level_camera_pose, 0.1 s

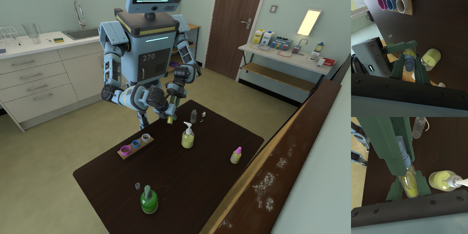R 3 595 690, 37 86 35, 88 -21 -43, 30. L 9 552 721, -20 66 -72, 77 56 30, 22. Base. Camera 1545, 3 65 76, 100 -4 0
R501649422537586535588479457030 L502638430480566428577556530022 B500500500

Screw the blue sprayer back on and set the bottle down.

R501649423537586535588479457021 L502638430480566427596528499014
